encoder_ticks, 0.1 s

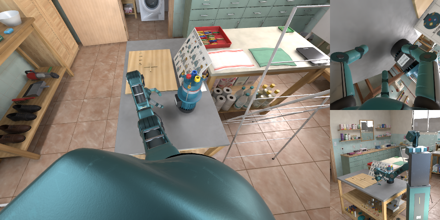R joints -54 44 63 -2 -107 101, 453 349 85, 46 -49 -74, 51 -54 67, 89, tips 0 -53 153, 46 26 153, -46 26 153. Torso joints 633. Base. Head 34 57. Camera 88 40 734, 45 31 -84, 56 -83 0
1430,2543,2762,2024,831,3192,89,0,-53,153,46,26,153,-46,26,153,633,0,0,2048,2439,2699

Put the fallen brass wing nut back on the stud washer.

1427,2550,2753,2024,833,3195,90,0,-53,153,46,27,153,-46,27,153,633,0,0,2048,2439,2699
